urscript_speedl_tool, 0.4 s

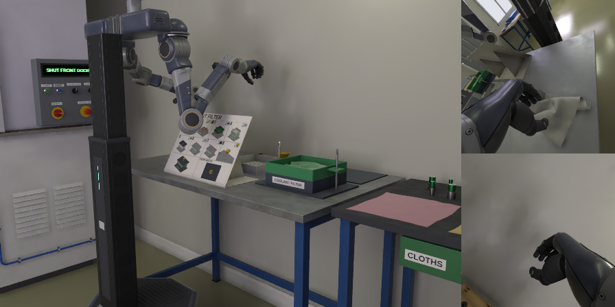R 104 -1 1988, 37 71 60, 37 -71 60, 21, tips 15 29 124, 21 65 126, 4 65 126, -13 65 121, -27 68 109. L -239 283 2315, 0 100 0, 12 0 99, 41, tips 15 -19 124, 21 -75 125, 4 -75 125, -13 -75 122, -27 -78 109. Base. Camera 1270, 0 17 99, 100 1 0

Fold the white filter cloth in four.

speedl(in_tool([0.001, 0.000, 0.000, 0.00, 0.00, 0.00]), a=5) # right
rq_move(198) # right
set_thumb([0.000, 0.000, 0.000]) # right
set_index([0.000, 0.000, 0.000]) # right
set_middle([0.000, 0.000, 0.000]) # right
set_ring([0.000, 0.000, 0.000]) # right
set_little([0.000, 0.000, 0.000]) # right
speedl(in_tool([0.001, 0.001, 0.000, 0.00, 0.00, 0.00]), a=5) # left
rq_move(145) # left
set_thumb([0.000, 0.000, 0.000]) # left
set_index([0.000, 0.000, 0.000]) # left
set_middle([0.000, 0.000, 0.000]) # left
set_ring([0.000, 0.000, 0.000]) # left
set_little([0.000, 0.000, 0.000]) # left
set_base([0.041, 0.000, 0.000])
